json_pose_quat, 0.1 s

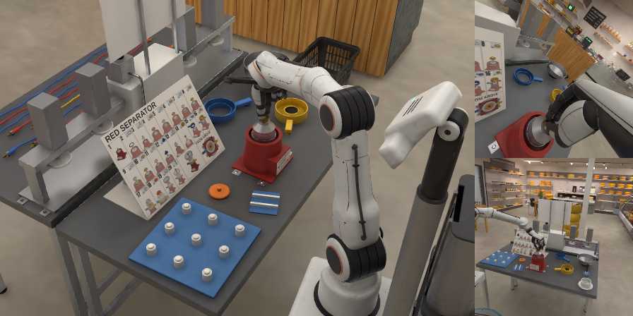R 478 -498 977, 0 -5 -100, 25 -97 4, 7, tips 24 50 175, 33 74 176, 9 84 177, -15 61 80, -31 59 72. Base. Camera -19 950 2086, 29 -71 -65, -93 -38 0
{"arm": {"position": [0.478, -0.498, 0.977], "rotation": [0.023, 0.992, 0.125, -0.005], "gripper": 0.007, "thumb": [0.024, 0.050, 0.175], "index": [0.033, 0.074, 0.176], "middle": [0.009, 0.084, 0.177], "ring": [-0.015, 0.061, 0.080], "little": [-0.031, 0.059, 0.072]}, "base": [0.000, 0.000, 0.000]}

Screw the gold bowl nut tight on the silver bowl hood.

{"arm": {"rotation": [0.022, 0.992, 0.126, -0.005], "gripper": 0.018, "thumb": [0.022, 0.043, 0.176], "index": [0.034, 0.089, 0.177], "middle": [0.009, 0.091, 0.177], "ring": [-0.014, 0.058, 0.088], "little": [-0.031, 0.057, 0.079]}, "base": [0.000, 0.000, -0.001]}
